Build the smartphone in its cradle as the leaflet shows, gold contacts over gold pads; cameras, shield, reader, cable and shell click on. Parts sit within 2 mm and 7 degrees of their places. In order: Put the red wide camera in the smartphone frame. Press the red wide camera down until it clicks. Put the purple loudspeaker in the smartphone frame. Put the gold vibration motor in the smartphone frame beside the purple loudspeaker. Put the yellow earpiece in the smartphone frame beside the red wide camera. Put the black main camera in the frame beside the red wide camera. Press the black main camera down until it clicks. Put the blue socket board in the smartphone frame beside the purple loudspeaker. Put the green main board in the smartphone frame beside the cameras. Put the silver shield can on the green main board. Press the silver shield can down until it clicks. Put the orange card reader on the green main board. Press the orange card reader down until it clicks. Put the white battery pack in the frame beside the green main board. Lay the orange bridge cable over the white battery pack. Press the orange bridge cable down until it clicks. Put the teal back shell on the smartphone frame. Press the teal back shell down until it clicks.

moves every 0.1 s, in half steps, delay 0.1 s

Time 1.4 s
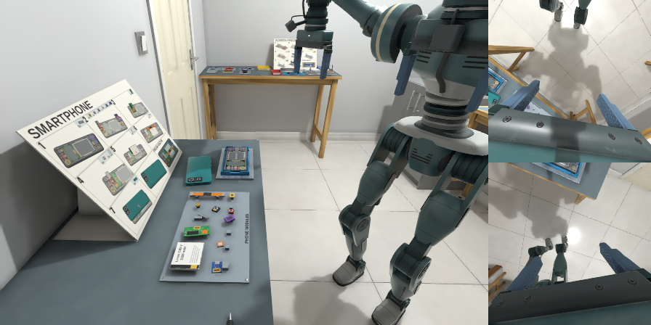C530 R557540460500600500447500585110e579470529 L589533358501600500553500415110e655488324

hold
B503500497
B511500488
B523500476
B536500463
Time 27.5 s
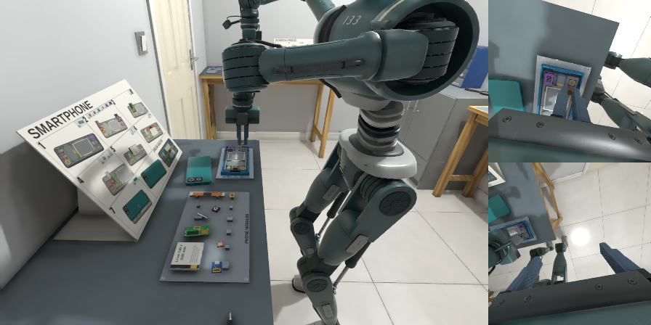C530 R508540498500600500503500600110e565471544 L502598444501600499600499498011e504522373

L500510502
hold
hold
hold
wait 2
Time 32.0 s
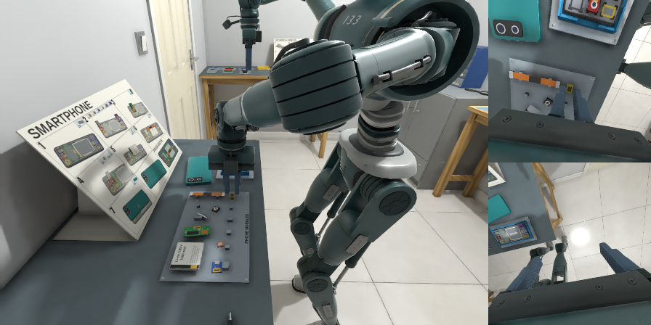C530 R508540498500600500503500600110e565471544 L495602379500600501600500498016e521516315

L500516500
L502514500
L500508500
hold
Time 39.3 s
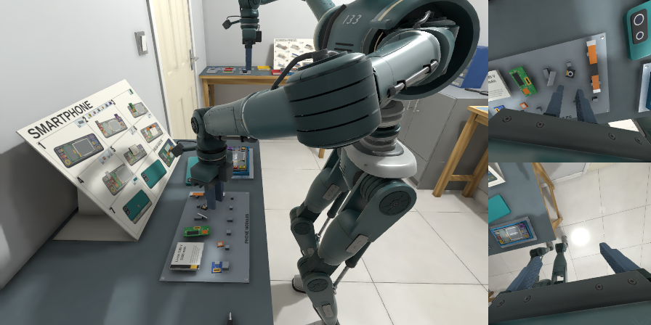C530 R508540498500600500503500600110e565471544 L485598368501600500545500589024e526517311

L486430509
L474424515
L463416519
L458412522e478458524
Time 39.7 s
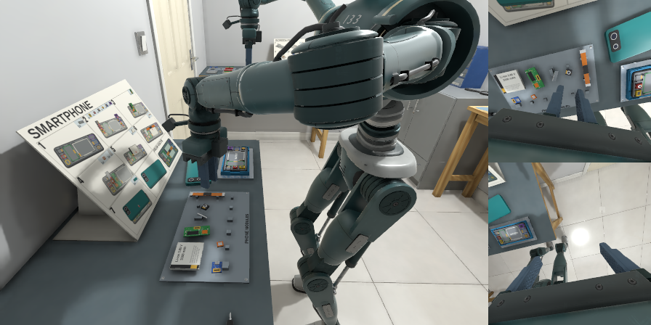C530 R508540498500600500503500600110e565471544 L480582370501600500545500589024e524511312

L460416522e478460526
L469434518
L479454512
L489478506
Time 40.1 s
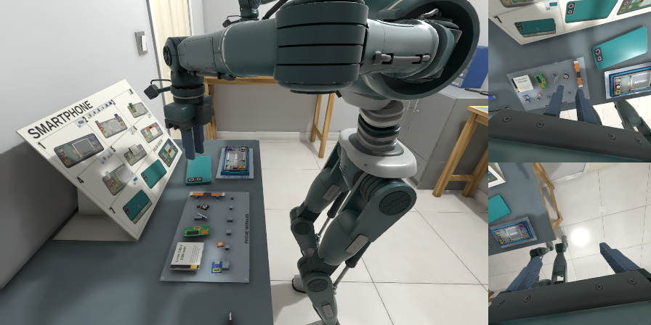C530 R508540498500600500503500600110e565471544 L473568374501600500545500589024e520505317

hold
hold
L500500498
hold
L500500500
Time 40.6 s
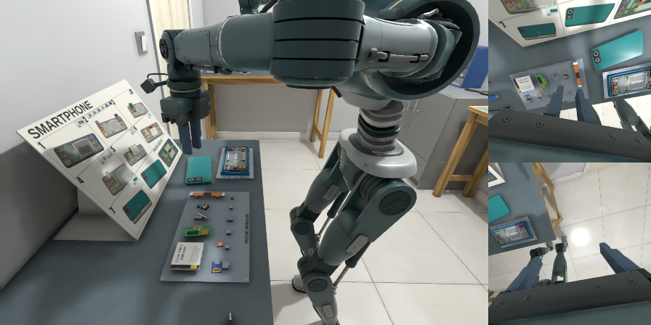C530 R508540498500600500503500600110e565471544 L473567374501600500545500589024e520504317

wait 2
L503524495
L508550492
L515576487
L518586485
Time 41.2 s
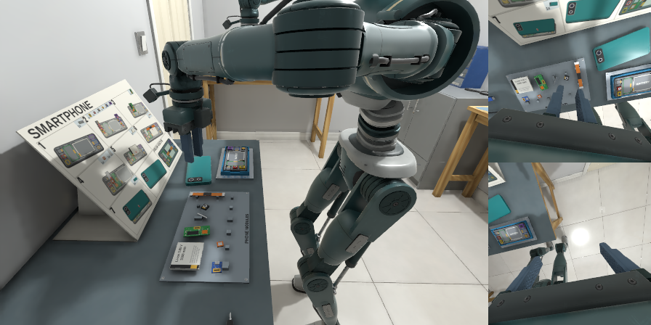C530 R508540498500600500503500600110e565471544 L474574373501600500545500589024e521507316

L518592485
L515588487
L512576490
L508564493500498502500
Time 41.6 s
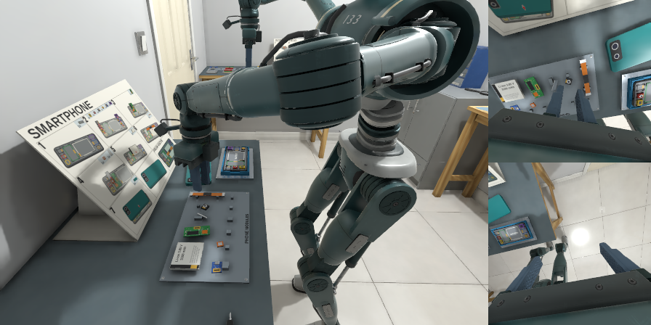C530 R508540498500600500503500600110e565471544 L477592370501600500545500589024e522515315

L505554497e497516505
L500542498
L500524500
L500510500
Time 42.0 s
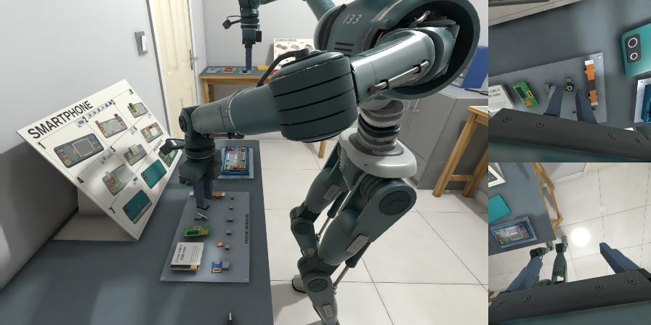C530 R508540498500600500503500600110e565471544 L478603370500600500545500589024e521519316

hold
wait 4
L500506500
L500512500
L500516500
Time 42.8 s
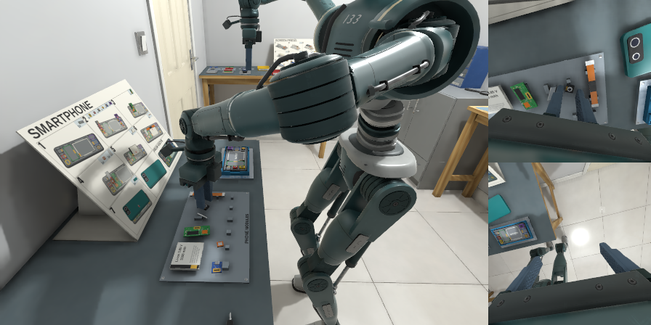C530 R508540498500600500503500600110e565471544 L478604370500600500545500589024e521520316

L500514500
hold
hold
L500500500500500498488
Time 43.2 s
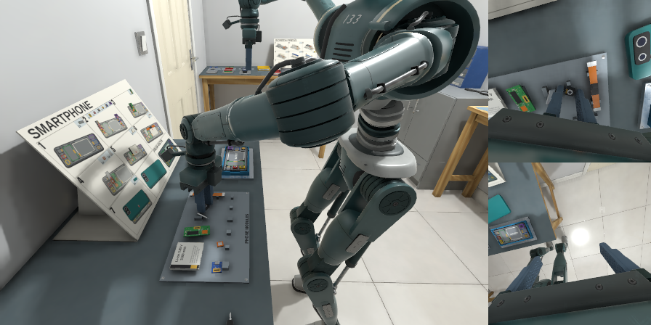C530 R508540498500600500503500600110e565471544 L478606369500600499545500589024e521521316

hold
hold
hold
hold
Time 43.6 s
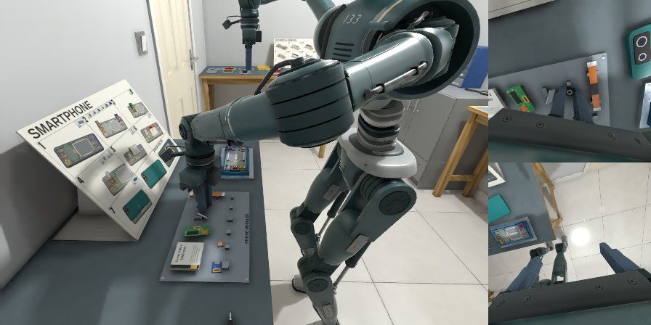C530 R508540498500600500503500600110e565471544 L478606369501600500545500589015e521521316

L500500500500500502496
hold
hold
L500490500
L500478500
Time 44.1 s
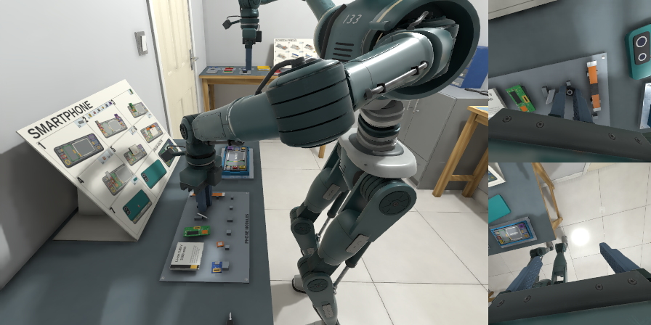C530 R508540498500600500503500600110e565471544 L478606369500600499545500589015e521520316

L500462502
L501452504500504498500
L503458513500520498500
L507472522500538500500
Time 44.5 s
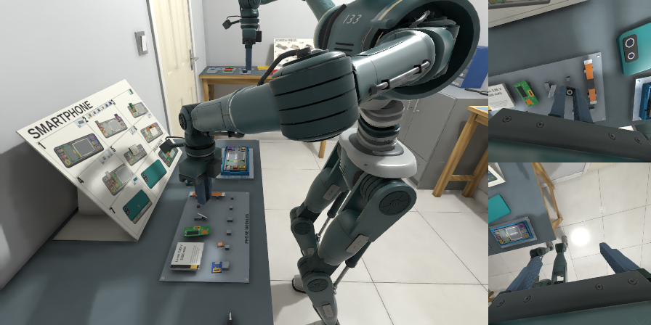C530 R508540498500600500503500600110e565471544 L478598370501600500547500588015e522517315

L510486531500556500500
L509494535500570500500
L510498539500576500500e484492519
L511500541500576500500
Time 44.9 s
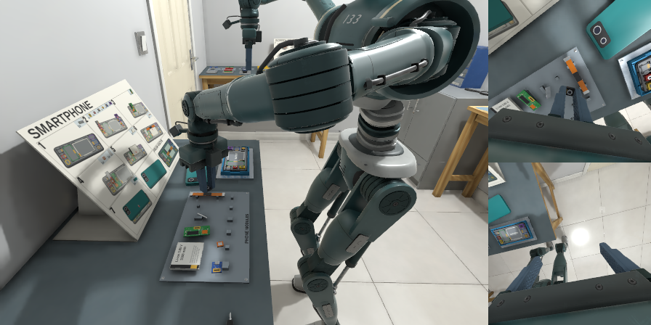C530 R508540498500600500503500600110e565471544 L480595377501600500580500561015e519516318

L513500542500576500500
L513500542500576500500
L513500542500578500500
L511500543500578500500
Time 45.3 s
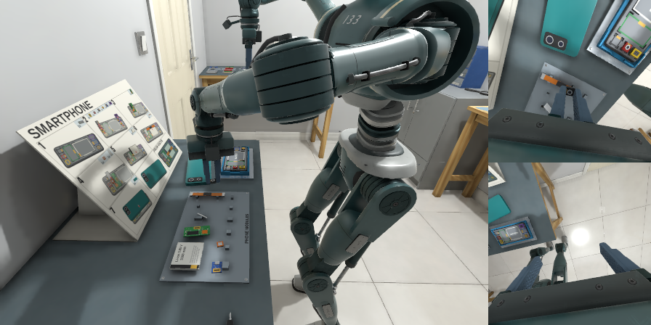C530 R508540498500600500503500600110e565471544 L483595385500600500599500510015e515516323

L511500541500578500500
L511500541500576500500
L513500542500576500500e483496529
L513500542500576500500e483494531
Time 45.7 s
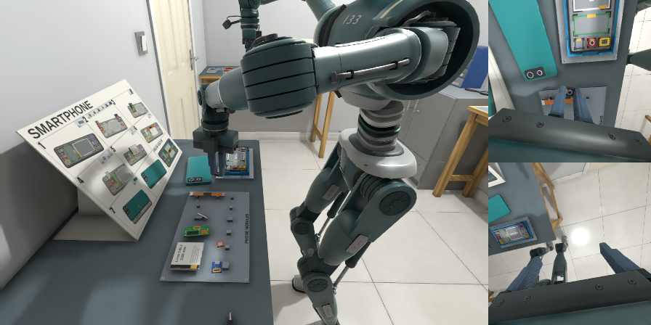C530 R508540498500600500503500600110e565471544 L485595394500600500590499456015e512516329

L511500541500578500500e482494535
L511500541500578500500
L511500541500576500500
L511500541500576500500
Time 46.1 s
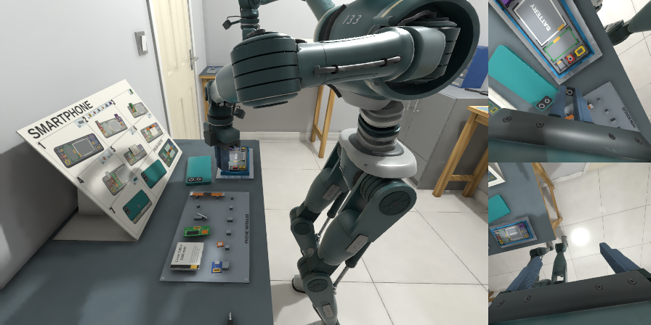C530 R508540498500600500503500600110e565471544 L488595403500600500553500415015e509515336

L512502539500578500500
L511506535500574500500
L509520524500548500500
L505532515500520500500
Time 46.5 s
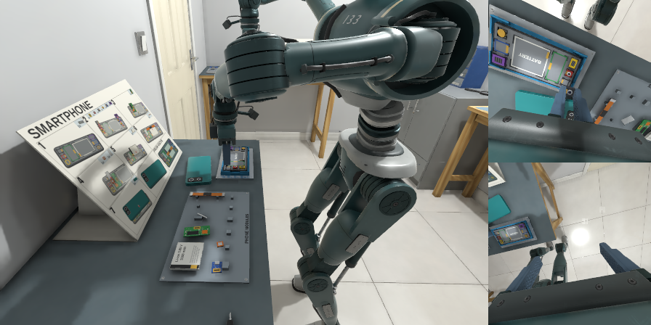C530 R508540498500600500503500600110e565471544 L490596410500600500508500400015e507516341

L501524506
hold
L500500500500500500500
hold
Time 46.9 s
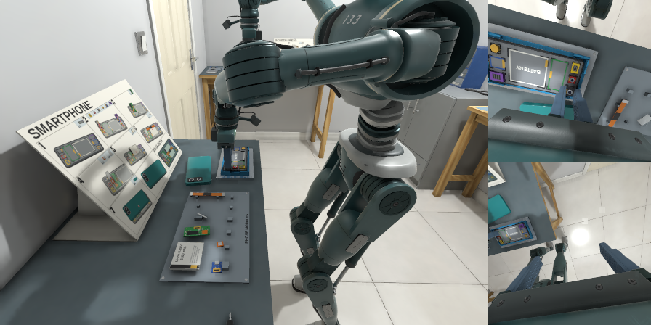C530 R508540498500600500503500600110e565471544 L491600412500600500498500400015e506518344

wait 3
L500502500502502500500
L498504502502502498500
L498506500
L498506500
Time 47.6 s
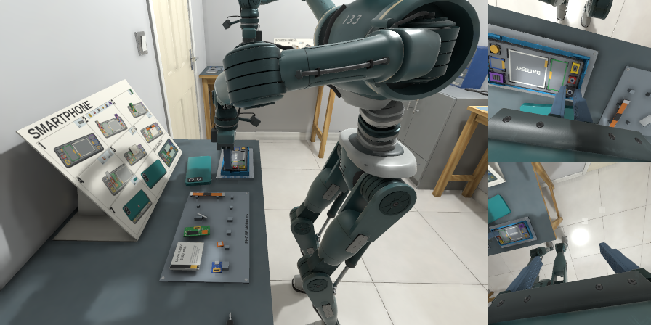C530 R508540498500600500503500600110e565471544 L490601412501600501497501400015e506519343

L500504500
L500502500
hold
hold
L500502500500500500510
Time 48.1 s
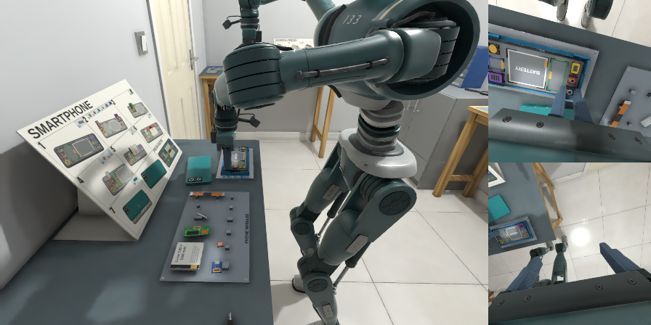C530 R508540498500600500503500600110e565471544 L490601412501600501498501400015e506519344

L500502500500500500504
hold
hold
L500496500
L500492500
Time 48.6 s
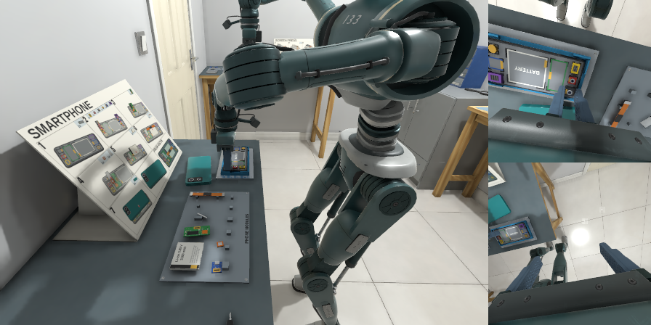C530 R508540498500600500503500600110e565471544 L490601412501600501498501400019e506519344

L500490500
L502494500498498502500
hold
hold
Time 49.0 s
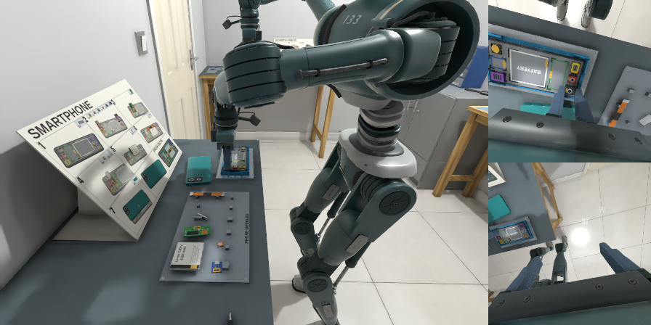C530 R508540498500600500503500600110e565471544 L491600412500600500498500400019e506518344

hold
L500500500500502500493
hold
L500500500500500500500
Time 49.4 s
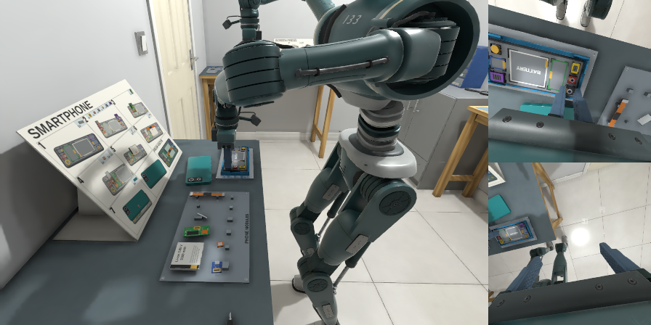C530 R508540498500600500503500600110e565471544 L491600412500600500498500400012e506518344

hold
L500502500
L500506500
L500512500
L500516500
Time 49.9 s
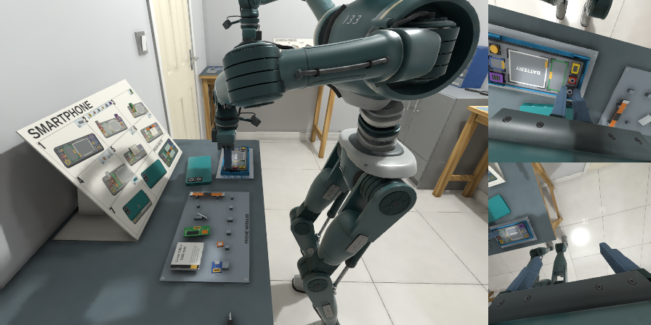C530 R508540498500600500503500600110e565471544 L491601412500600500498500400012e506518344

L500522500
L500528500
L500530500
hold
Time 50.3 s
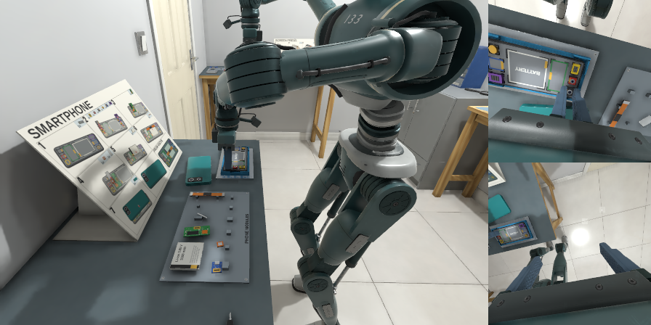C530 R508539498500600500503500600110e565471544 L491601412500600500498500400012e506519344

hold
L500508500
L499486496
L499470475
L499460449502498502520e515464452
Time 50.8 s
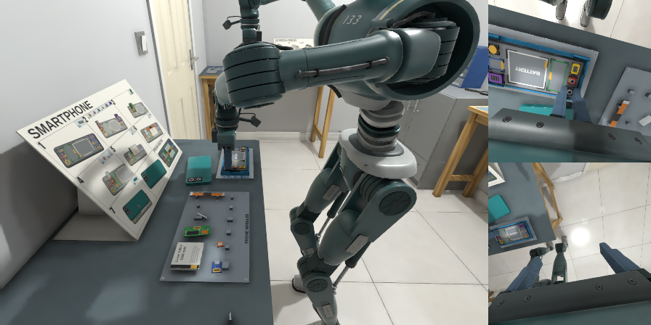C530 R507540498501600499503501600110e565471544 L490599411501600499498499400012e507517342

L500476416e528470428
L498492395500498500500e542484411
L498500385
L501502384500498498500
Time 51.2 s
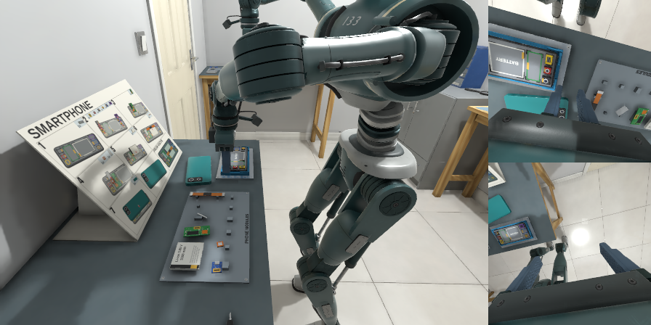C530 R508539498500600499503501600110e565471544 L490595396500600500499500400032e512513329

L501500384500496500500
L498500385
L498500385498498500500
L499500383498496500500
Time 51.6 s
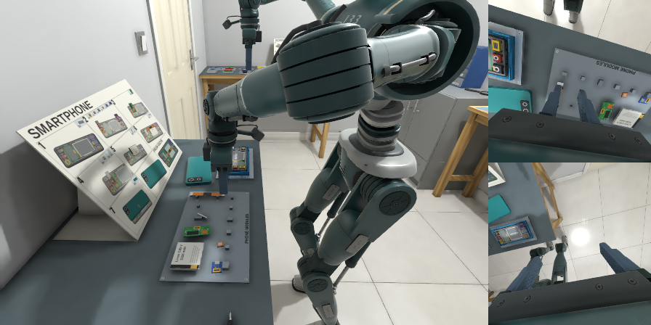C530 R508540498500600499503501600110e565471544 L490595369500600500501500400032e529512308

L499500383e569494445
L498500385500498500500e567494453
L498500385500498500500e564498461
L498502385500496500500e558502468
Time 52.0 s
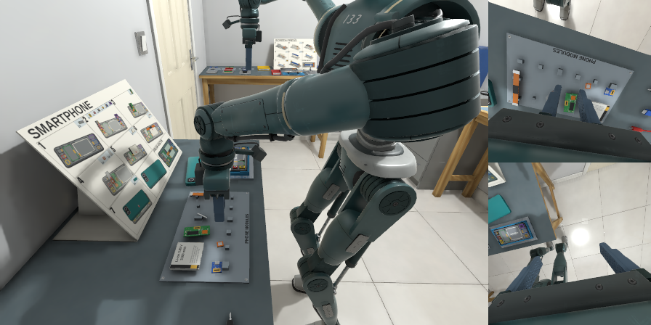C530 R508540498500600499503501600110e565471544 L490595345500600500503500400032e543511298

L499512400e546502477
L501526420498498500500
L500540455
L499546484
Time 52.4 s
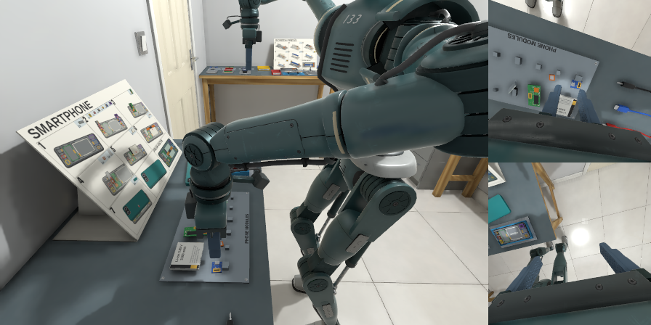C530 R508540498500600500503500600110e565471544 L490598326500600500505500400032e550512294

L500532500500500500500
L500512500
hold
hold
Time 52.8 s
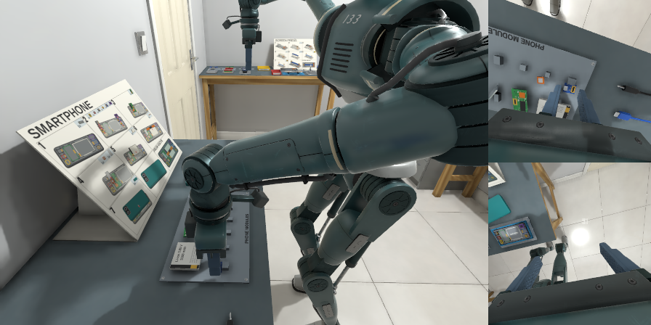C530 R508540498500600500503500600110e565471544 L490604325500600500505500400032e549514295

hold
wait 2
L502506500
L502512502500500498500
L502516502
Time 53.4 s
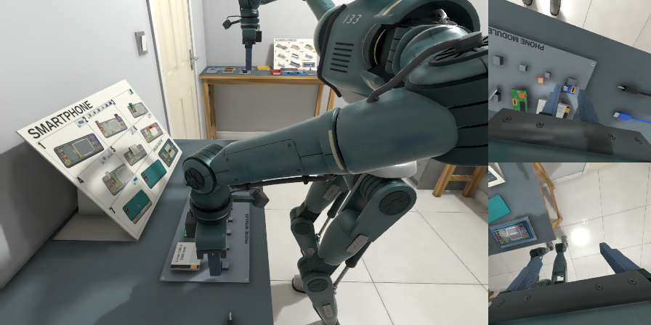C530 R508540498500600500503500600110e565471544 L490605325501600500505500400032e548514295

L500514502
hold
hold
hold
